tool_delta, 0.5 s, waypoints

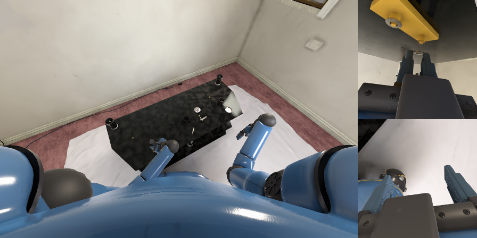R 450 748 312, 0 100 0, 100 0 0, 94. L -184 824 280, -66 71 25, -36 0 -93, 17. Base. Head 0 58. Camera 1318, 0 85 52, 100 0 0

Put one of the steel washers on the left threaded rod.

R500500500 L333474605500500500494 B500500500 E500500
